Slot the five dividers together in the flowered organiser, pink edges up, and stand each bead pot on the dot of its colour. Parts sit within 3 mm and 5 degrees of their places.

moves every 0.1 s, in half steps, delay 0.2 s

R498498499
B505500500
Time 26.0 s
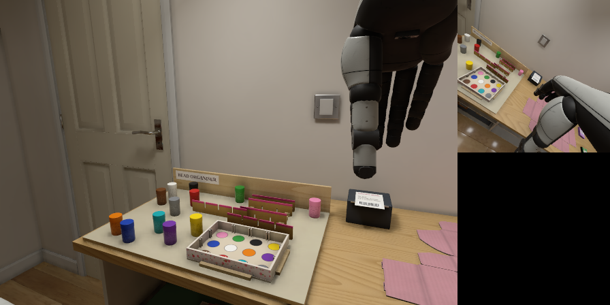C513 R543521339500600500541500591136t521485675i530648677m506649678r482650673l460647646e432441306

B517500500
B530500500
B533500500
B524500500
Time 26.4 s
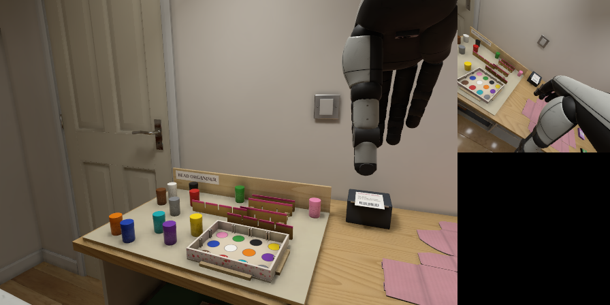C513 R546521345500600501542499591136t521484675i530648677m506649678r482650673l460647646e435441312

hold
hold
hold
hold
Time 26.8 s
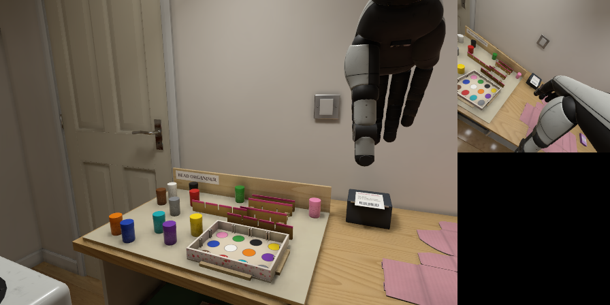C513 R549521351500600500541500591136t521484675i530649677m506649678r482650673l460647646e437441318

hold
hold
hold
hold
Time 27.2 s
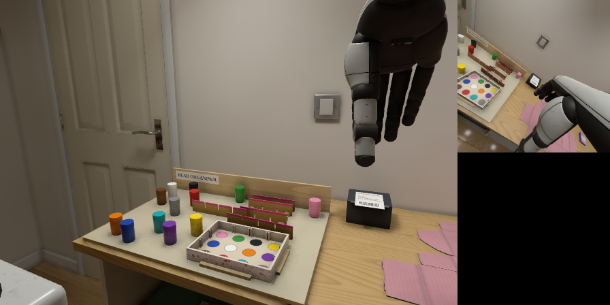C513 R549521351500600500541500591136t521484675i530649677m506649678r482650673l460647646e437441318

Rr500499500
Ri501500500m501500500r500478502l501493503
Ri503500500m502500500r501439488l503462509
Ri503500500m503500500r503414448l509419487
Rr503437426l509419447
Rr502476440l505455435
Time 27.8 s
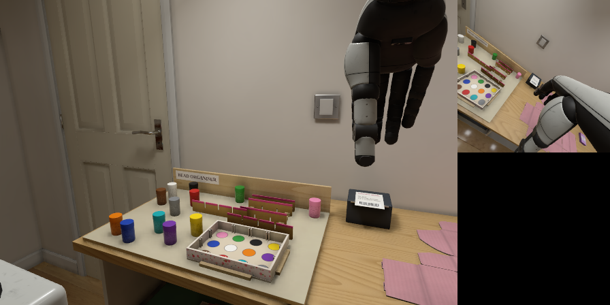C513 R549521351500600500541500591136t521484675i532648677m507649678r483600667l462618654e437441318

Rl501493456
Rr501500494l500504487
R497498501t500501500i501496501m500498500r501500498l501502495
R487496519t500507501i501490501m500493500
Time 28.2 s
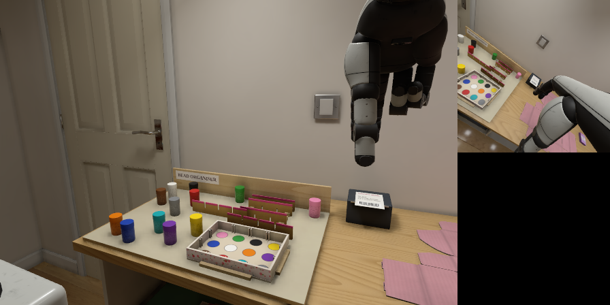C513 R549521351500600500541500591136t521484675i533648677m509649678r485557595l469555588e437441318

R473492539t500512501i500486501m500488500
R460488565503500499500t500515501i500489500m500488500
R451484580t500513500i500489500m500488500
R446484587503500499500t500512500i500490500m500488500
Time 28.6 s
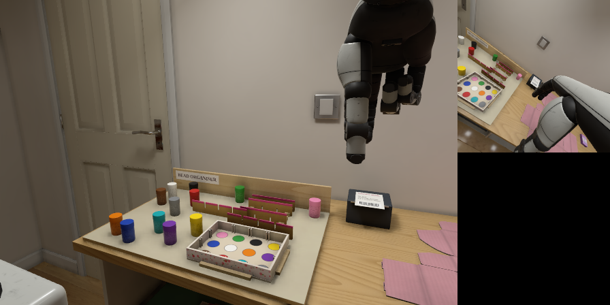C513 R545520357500600501542500591121t521494676i533635678m509639678r486557594l470556585e433440319

R445482589t500513500i500489500m500488500
R446482587503500499500t500513500i500489500m500488500
R446484587505498498500t500511500i500489500m500488500
R446484587t500510500i500489500m500488500
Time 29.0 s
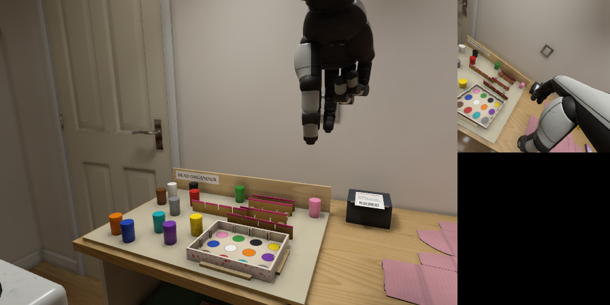C513 R534517376500600502542498591090t522511677i534621678m509624678r486557594l470556585e423437322

R449484586504500499500t500509500i500488500m500488500
R448484588504500499500t500509500i500488500m500488500
R446484587t500509500i500487500m500488500
R446484587505500498500t500509500i500487500m500488500
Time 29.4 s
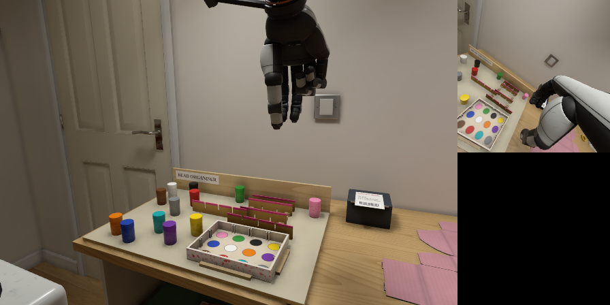C513 R522514395501600504541496591061t522524677i534606678m509608678r486557594l470556585e417435324

R448482588t500510500i500486500m500488500
R449484586t500510500i500493500m500488500
R448484588504500499500t500510500i500494500m500495500
R449484586505500498500t500510500m500495500
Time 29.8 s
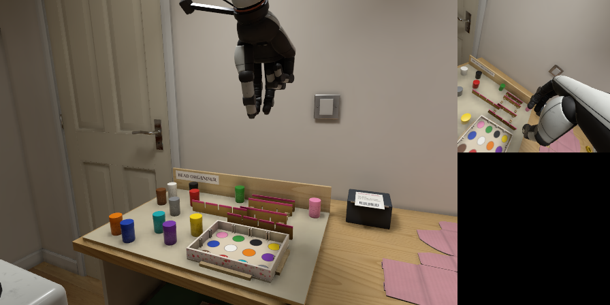C513 R511510415502600505541494591033t522536677i534589679m509592678r486557594l470556585e413435325

R446484587505498498500t500505499i499494499m500496499r500500499l500500499
R448484588504498499500t499500500i500499500m500499500r499500500
R448484588504500499500t500501499i500499499m500499499
R449484584504500499500t501512497i499495498m500495498r500501498l501500498
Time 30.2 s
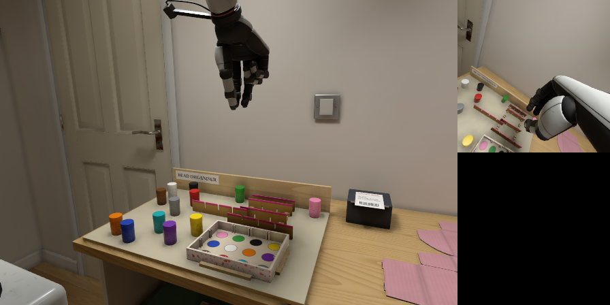C513 R499507434503600507541492591017t522546676i533583678m509585678r486557594l470556584e413435328

R453484581505500498500t500503500i500501500m500499500r500501500l501500500
R462488565t500504499i500499499m500498499r500500499l501500500
R471492545504500499500t499494502i501504501m500503501r500500501l500500501
R486494523t499497501
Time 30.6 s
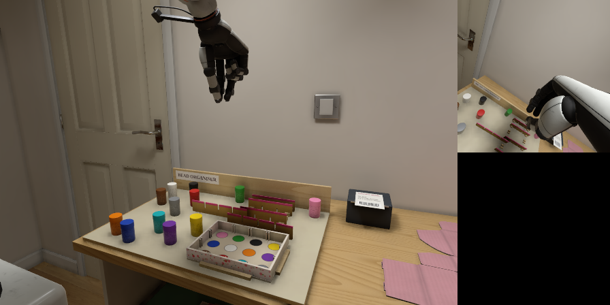C513 R489504453505600509541490591010t522551675i533582677m509583677r486557593l470556584e414436334

hold
hold
R499498496
hold
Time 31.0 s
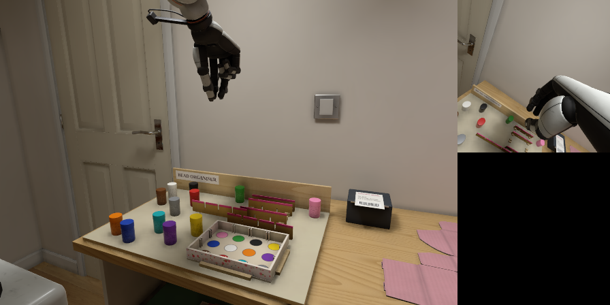C513 R486503458505599510541489590015t521548676i534585678m509585677r486557593l470556584e414437335

hold
R499498496
hold
R499496496
R499498496
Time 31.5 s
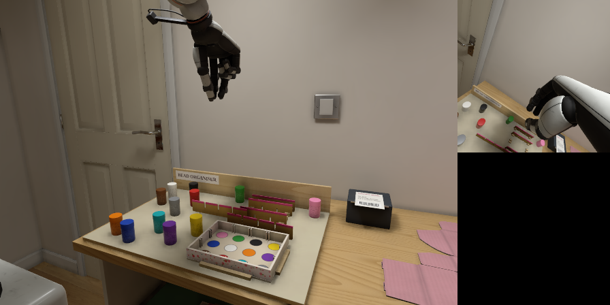C513 R486503458505599510541489590015t521548676i534585678m509585677r486557593l470556584e414437334

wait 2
R499496497
hold
Re500514500
Re500524500
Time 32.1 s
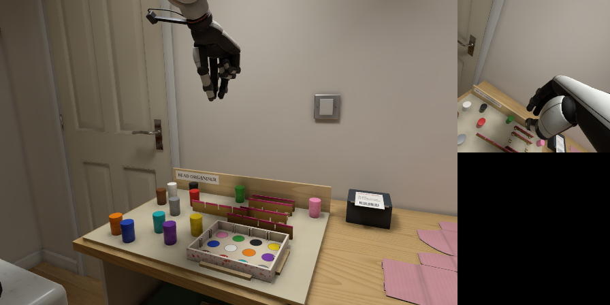C513 R486503457505599510541489590015t521548676i534585678m509585677r486557593l470556584e414436334

Re500530500
Re500532500
Re502538501
Re501540503
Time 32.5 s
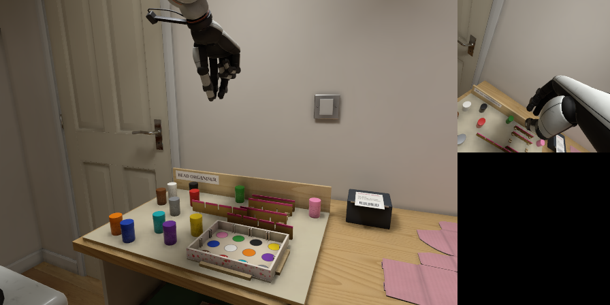C513 R486503457505599510541489590015t521548676i534585678m509585677r486557594l470556584e414442334

Re501542503
Re503540503
Re503538503
Re503534503
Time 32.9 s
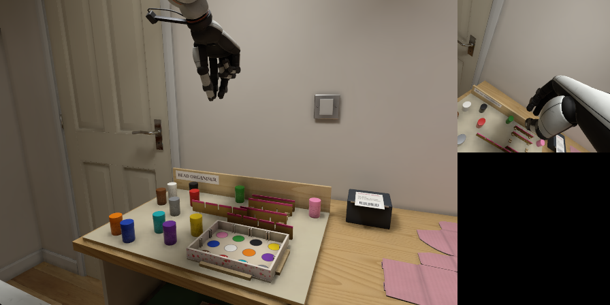C513 R486503457505599510541489590015t521548676i534585678m509585677r486557594l470556584e414451334

Re503532503
R501500498e503526503
Re503518503
hold
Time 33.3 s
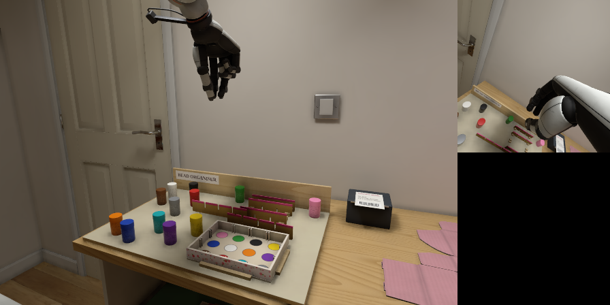C513 R486503457505599510541489590015t521548676i534585678m509585677r486557594l470556584e414458335

hold
hold
R499502497
R499506497e500508500
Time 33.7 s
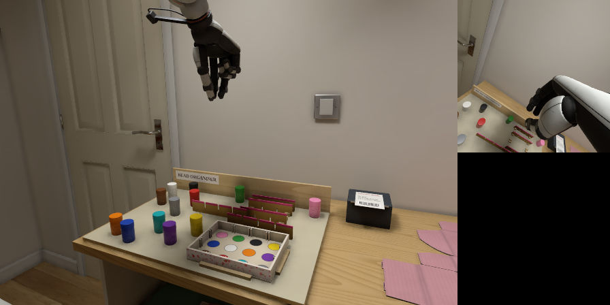C513 R486503457505599510541489590015t521548676i534585678m509585677r486557594l470556584e415459335

R499514497e500518500
R499522497e500526500
R499530497e500532500
R499536497e500538500
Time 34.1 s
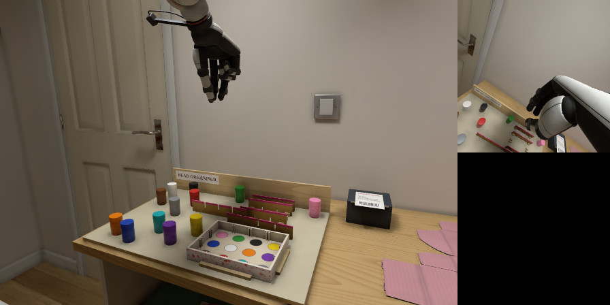C513 R486506457505599510541489590015t521548676i534585678m509585677r486557594l470556584e415462335

R501544498e500542500
R501550498e500542500
R499548497e500542500
R499544497e500542500
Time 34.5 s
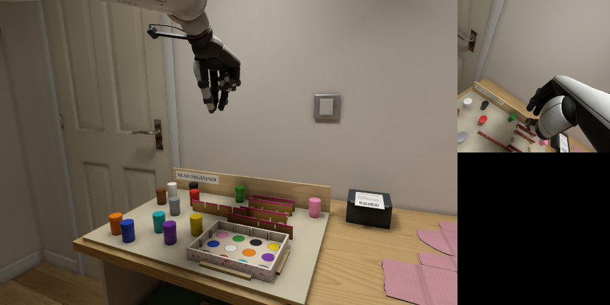C513 R486515457505599510541489590015t521548676i534585678m509585677r486557594l470556584e415471335

R499540497e500542500
R499540497e500542500
R499538497e500542500
R499540497e500542500
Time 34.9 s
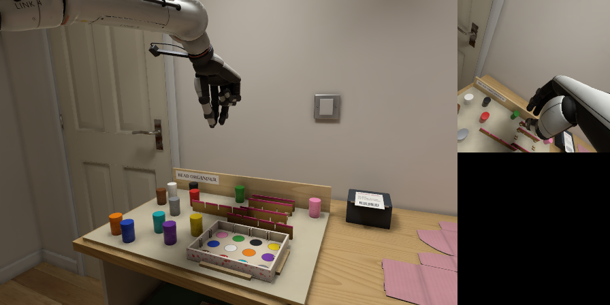C513 R486525457505599510541489590015t521548676i534585678m509585677r486557594l470556584e414480335

R501542498e500542500
R501538498e502542501
R499538497e500542500
R499540497e500542500
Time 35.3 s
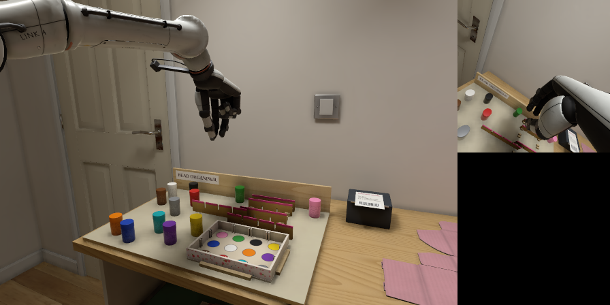C513 R486535457505599510541489590015t521548676i534585678m509585677r486557594l470556584e414490335

R498542499e500542500
R501538498e500540500
R501538498e500540500
R499536497e500540500
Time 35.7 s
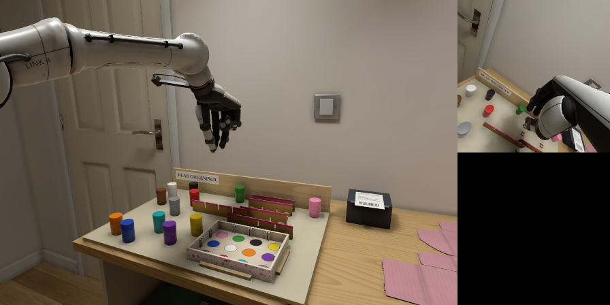C513 R486544457505599510541489590015t521548676i534585678m509585677r486557594l470556584e414499335

R499538497e500542500
R499540497e500542500
R501542498e500542500
R500538500e500540500
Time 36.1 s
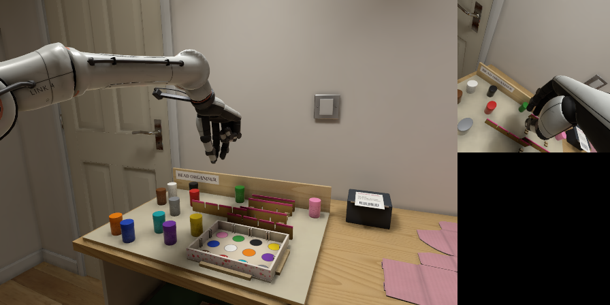C513 R486552457505599510541489590015t521548676i534585678m509585677r486557594l470556584e414508335

R499538497e500540500
R499540497e500542500
R499540497e500542500
R501538498e500540500
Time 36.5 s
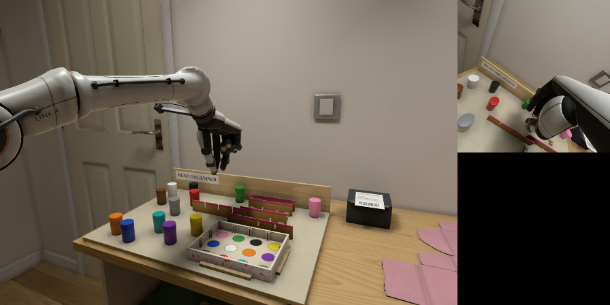C513 R486561457505599510541489590015t521548676i534585678m509585677r486557594l470556584e414517335

R501538498e500540500
R501536498e500540500
R498538499e500542500
R498536499e500542500
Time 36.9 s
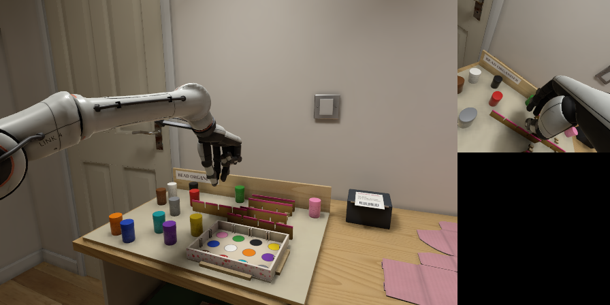C513 R486570457505599510541489590015t521548676i534585678m509585677r486557594l470556584e414526335

R499532497e502542501
R501520498e502534501
R501512498e502520501
R499506497e500508500
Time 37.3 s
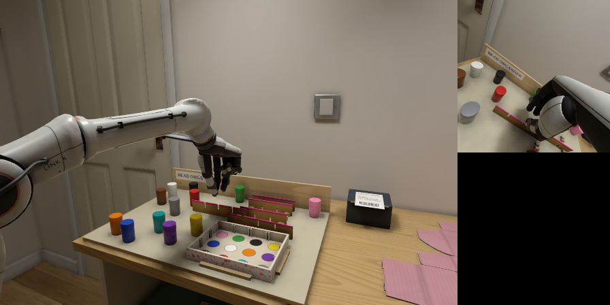C513 R486578457505599510541489590015t521548676i534585678m509585677r486557594l470556584e415534335

hold
hold
hold
R501518498
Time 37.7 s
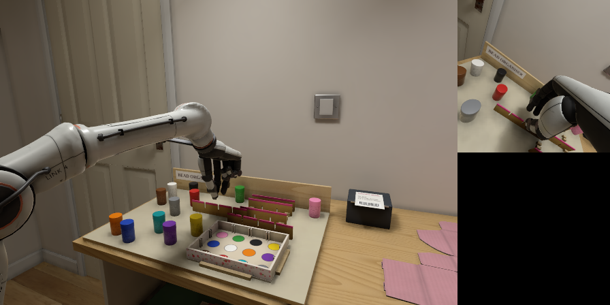C513 R486579457505599510541489590015t521548676i534585678m509585677r486557594l470556584e415535335

R503536499
R503546499499500502500
R501544498
R501538498
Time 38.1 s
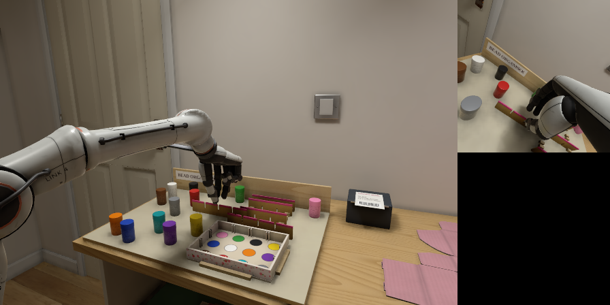C513 R486586457504599510541489591015t521548676i534585678m509585677r486557594l470556584e415535335

R501530498
R501516498
R499504497
hold
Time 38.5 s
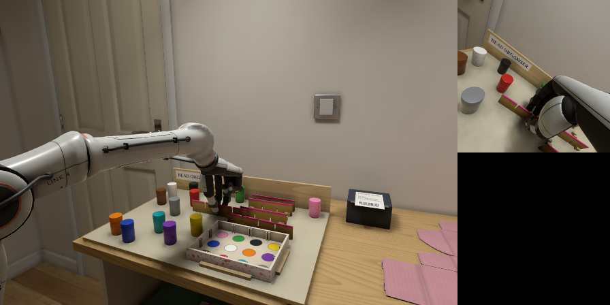C513 R486593457504599510541489591015t521548676i534585678m509585677r486557594l470556584e414535335

hold
Rt500502500i500498500m500498500
Rt500505500i500495500m500496500
hold
Rt500504500i500495500m500496500
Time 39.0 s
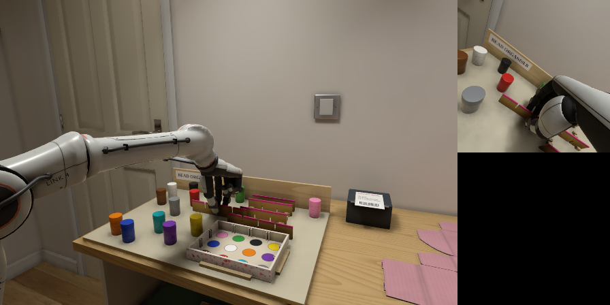C513 R486592457504599510541489591011t521550676i534583678m509583678r486557594l470556584e414535335

Rt500504500i500495500m500496500
Ri500495500m500496500
Rt500504500i500495500m500496500
Rt500499500i500499500m500496500
